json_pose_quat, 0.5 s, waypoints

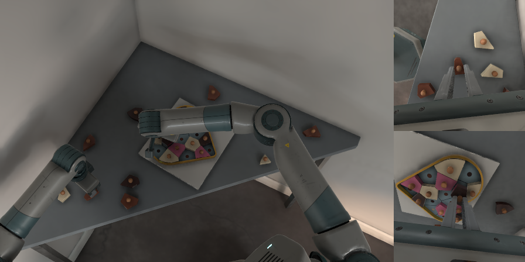R 645 153 60, 30 -20 -93, 54 84 0, 13. L 494 439 40, 0 0 -100, 76 65 0, 24. Base. Camera 7 197 1374, 43 -10 -90, -17 -98 2
{"right": {"position": [0.645, 0.153, 0.060], "rotation": [0.174, 0.277, 0.944, -0.053], "gripper": 0.013}, "left": {"position": [0.494, 0.439, 0.040], "rotation": [0.000, 0.420, 0.908, -0.001], "gripper": 0.024}, "base": [0.000, 0.000, 0.000]}

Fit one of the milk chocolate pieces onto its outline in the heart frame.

{"right": {"position": [0.645, 0.153, 0.041], "rotation": [0.175, 0.276, 0.944, -0.052], "gripper": 0.009}, "left": {"position": [0.494, 0.439, 0.026], "rotation": [0.001, 0.420, 0.908, -0.002], "gripper": 0.009}}
